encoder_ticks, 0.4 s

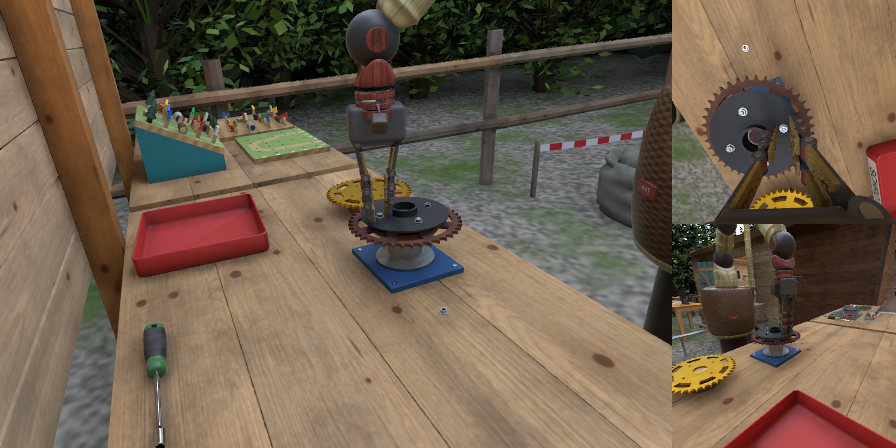R joints -11 43 27 64 0 46 94, 727 140 129, 0 0 -100, 99 13 0, 19. Torso joints 393. Base. Camera 711 877 435, 12 -90 -41, -99 -9 -8
1920,2534,2354,2780,2047,2567,3115,19,393,0,0,2048

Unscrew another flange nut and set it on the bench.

1920,2533,2354,2781,2051,2564,3687,0,393,0,0,2048
